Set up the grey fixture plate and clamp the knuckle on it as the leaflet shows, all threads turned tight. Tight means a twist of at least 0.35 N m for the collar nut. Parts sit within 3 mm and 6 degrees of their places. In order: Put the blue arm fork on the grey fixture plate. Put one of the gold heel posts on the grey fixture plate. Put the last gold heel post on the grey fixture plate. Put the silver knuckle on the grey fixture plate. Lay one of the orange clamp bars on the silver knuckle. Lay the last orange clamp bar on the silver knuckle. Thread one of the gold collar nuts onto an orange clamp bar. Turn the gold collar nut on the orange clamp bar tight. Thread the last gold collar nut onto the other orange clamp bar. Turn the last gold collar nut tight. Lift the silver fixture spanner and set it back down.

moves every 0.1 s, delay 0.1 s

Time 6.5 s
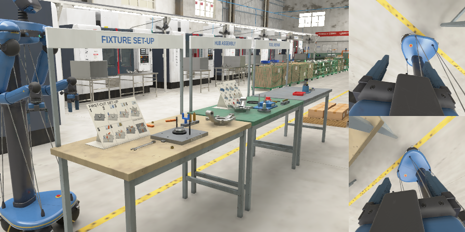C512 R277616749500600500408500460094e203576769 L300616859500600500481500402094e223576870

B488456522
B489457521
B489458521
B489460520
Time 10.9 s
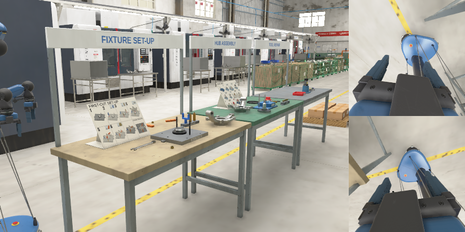C512 R279616659500600500430500428094e202576649 L258616770500600500519500402094e183576750

B500458519
B500457520
B500456520
B500454521
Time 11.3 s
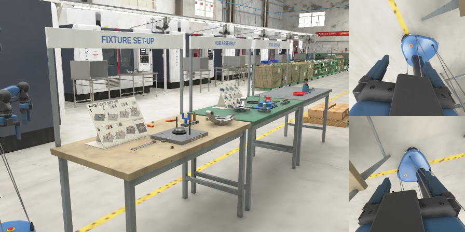C512 R286616644500600500435500424094e209576629 L258616753500600500525500403094e184576729

B500452522
B500451522
B500450522
B500449523
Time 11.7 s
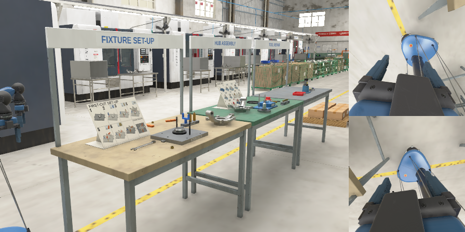C512 R294616628500600500440500420094e219576608 L258616735500600500532500405094e187576706

B500447524
B500446524
B500446524
B500445525
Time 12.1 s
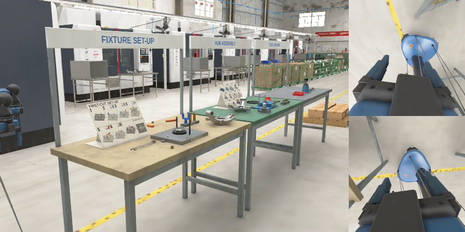C512 R303616613500600500446500416094e228576591 L260616717500600500538500407094e190576687

B500444525
B500443526
B501443526
B501443526
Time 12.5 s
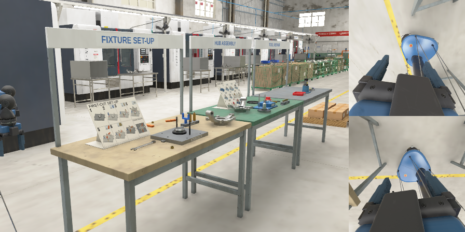C512 R316616593500600500453500412094e245576563 L265616694500600500546500411094e199576654

B500442526
B500441526
B500441527
B500442527
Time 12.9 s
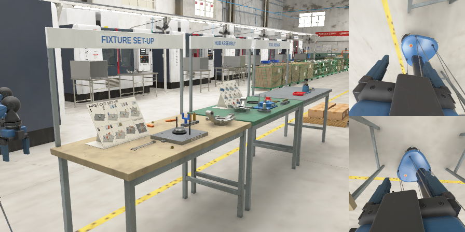C512 R331616577500600500461500408094e262576540 L271616673500600500553500415094e208576627

B500441527
B501441526
B501441526
B500441527
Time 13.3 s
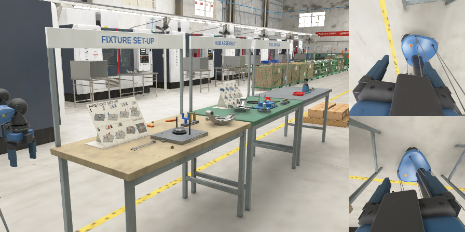C512 R346616562500600500468500405094e281576519 L279616652500600500560500420094e220576602

B500442527
B500442526
B500442526
B500443526
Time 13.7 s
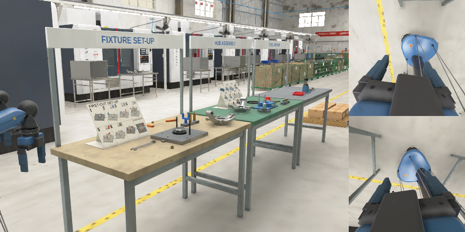C512 R361616549500600500475500403094e296576505 L287616635500600500566500424094e230576583

B501444525
B501445525
B500445525
B500446524
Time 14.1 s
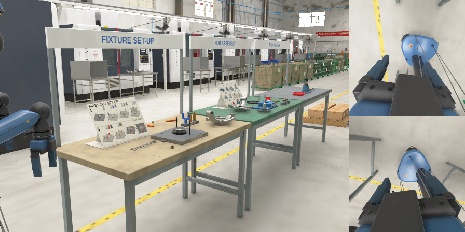C512 R380616536500600500484500401094e322576483 L299616614500600500572500431094e249576555

B500447524
B500448524
B500449523
B500450522
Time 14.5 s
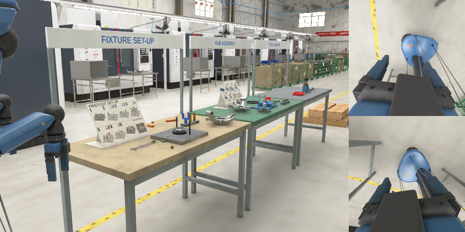C512 R395616527500600500491500400094e338576473 L308616600500600500576500435094e260576540

B500451522
B500452522
B500454521
B500455520
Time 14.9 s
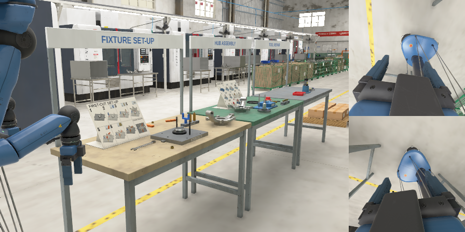C512 R413616517500600500498500400094e363576458 L321616584500600500581500442094e280576518

B500457520
B500458519
B500460518
B500462517
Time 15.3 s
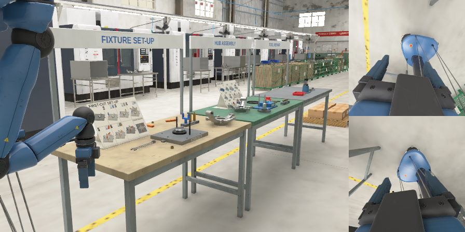C512 R427616511500600500504500400094e381576449 L332616572500600500584500446094e295576504

B500463516
B500465516
B500467515
B500469514
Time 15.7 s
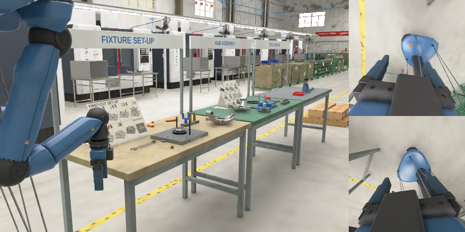C512 R440616507500600500509500400094e397576442 L341616563500600500587500451094e307576493

B500470513
B500473513
B499475512
B499477510
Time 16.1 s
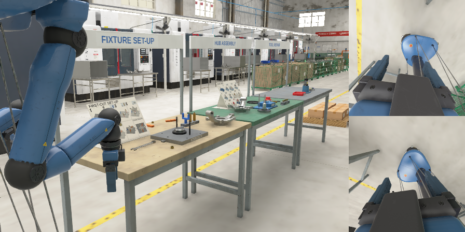C512 R449616504500600500513500401094e409576437 L349616556500600500589500454094e318576485

B500479509
B500481509
B500483508
B500485507
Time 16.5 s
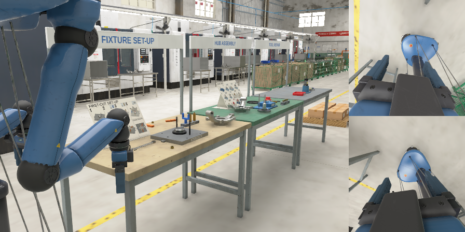C512 R456616502500600500516500401094e418576434 L355616551500600500590500457094e325576479

B500487505
B500490504
B500492504
B500494503
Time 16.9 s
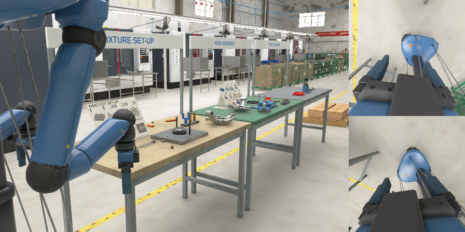C512 R460616501500600500517500402094e423576433 L358616549500600500591500458094e330576476

B500496502
hold
B500498501
B502495503
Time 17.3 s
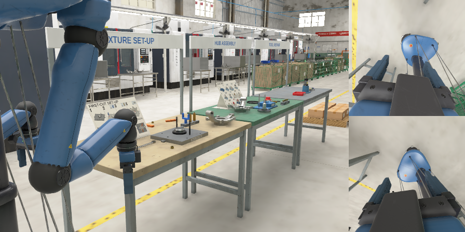C512 R461616501500600500518500402094e424576432 L358616548500600500591500458094e331576476

B504492506
B505488509
B506484511
B509480514
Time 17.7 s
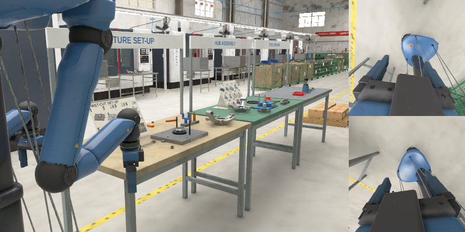C512 R466616503500600500520500402094e431576433 L362616547500600500592500461094e336576474

B511477517
B512474519
B513471521
B514467523
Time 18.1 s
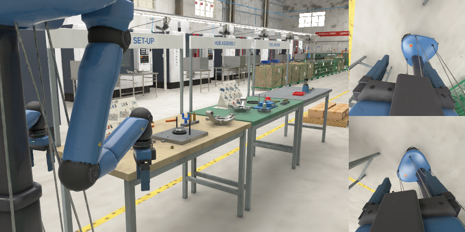C512 R476616507500600500526500403094e445576436 L370616546500600500594500466094e349576471

B516464526
B518461528
B519458530
B520455532
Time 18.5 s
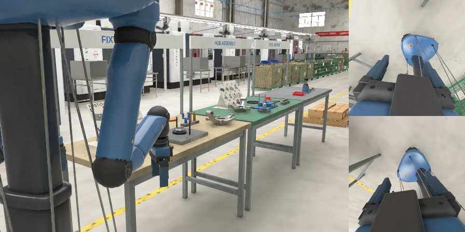C512 R492616515500600500534500406094e467576442 L383616544500600500597500474094e368576468

B522453534
B523451536
B524448538
B525446540
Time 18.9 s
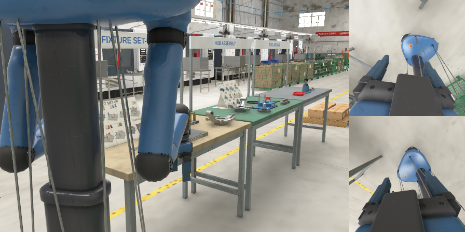C512 R511616527500600500544500410094e494576451 L399616544500600500599500485094e393576467

B527444541
B527442542
B528440544
B529439545
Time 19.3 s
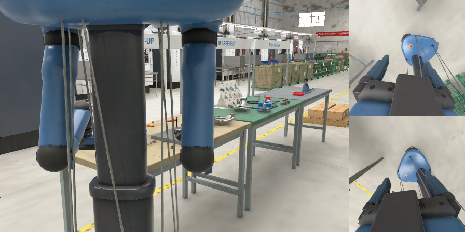C512 R528616542500600500554500416094e517576463 L415616546500600500600500497094e414576468

B530438545
B530436546
B530435547
B531435548
